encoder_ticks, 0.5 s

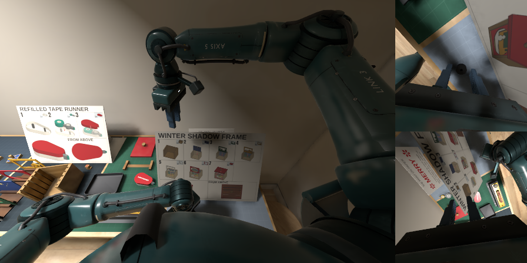R joints 111 22 -100 93 -70 87 13, 452 -51 341, 0 0 -100, -83 56 0, 26. L joints 51 12 -96 106 49 -88 125, 264 -24 22, 0 0 -100, 47 -88 0, 42. Torso joints 495. Base. Head -17 43. Camera 109 -24 608, 70 -21 -68, -29 -96 0
3316,2294,913,3102,1250,3042,2196,26,2624,2186,954,3255,2608,1045,3472,42,495,0,0,2048,1856,2538

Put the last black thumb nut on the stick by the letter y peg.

3316,2294,913,3102,1250,3042,2196,26,2614,2185,948,3240,2597,1059,3466,17,495,0,0,2048,1856,2538
